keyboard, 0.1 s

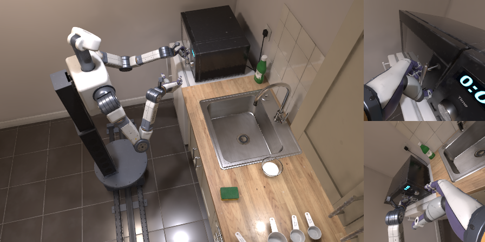R -102 1253 1228, -7 16 98, 95 30 2, 96, tips 15 -12 123, 21 106 124, 4 106 125, -13 107 122, -28 104 102. L 1 1395 1574, 73 68 -2, -2 0 -100, 45, tips 15 -17 124, 20 -76 125, 4 -77 125, -12 -78 122, -27 -80 109. Base. Camera 1497, -2 82 58, 100 3 0

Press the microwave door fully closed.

L> a2 index 1 0 0
